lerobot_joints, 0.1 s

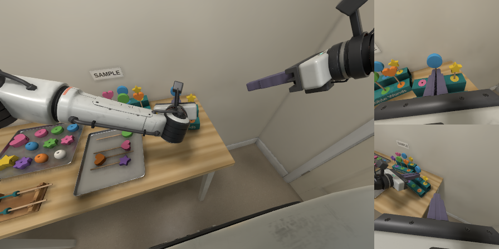R joints 121 96 -93 138 89 -65 25, 428 -293 238, 71 28 -65, 37 -93 0, 0. L joints 100 1 -115 101 25 -76 113, 579 -86 111, 90 -18 -40, -19 -98 0, 3. Torso joints 337. Base. Camera 146 -20 445, 65 -17 -74, -25 -97 0
{"right_j1.pos": 121.1, "right_j2.pos": 96.4, "right_j3.pos": -92.9, "right_j4.pos": 138.4, "right_j5.pos": 89.4, "right_j6.pos": -65.2, "right_j7.pos": 24.9, "right_grip.pos": 0, "left_j1.pos": 99.8, "left_j2.pos": 1.2, "left_j3.pos": -115.2, "left_j4.pos": 101.1, "left_j5.pos": 25.3, "left_j6.pos": -75.8, "left_j7.pos": 113.0, "left_grip.pos": 2, "t1.pos": 337.2, "forward.pos": 0.0, "left.pos": 0.0, "turn_left.pos": 0.0}

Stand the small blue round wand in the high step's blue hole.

{"right_j1.pos": 121.2, "right_j2.pos": 96.4, "right_j3.pos": -92.8, "right_j4.pos": 138.4, "right_j5.pos": 89.5, "right_j6.pos": -65.2, "right_j7.pos": 24.8, "right_grip.pos": 0, "left_j1.pos": 97.2, "left_j2.pos": 0.6, "left_j3.pos": -116.5, "left_j4.pos": 99.9, "left_j5.pos": 22.8, "left_j6.pos": -75.8, "left_j7.pos": 114.1, "left_grip.pos": 0, "t1.pos": 337.2, "forward.pos": 0.0, "left.pos": -0.1, "turn_left.pos": 0.0}
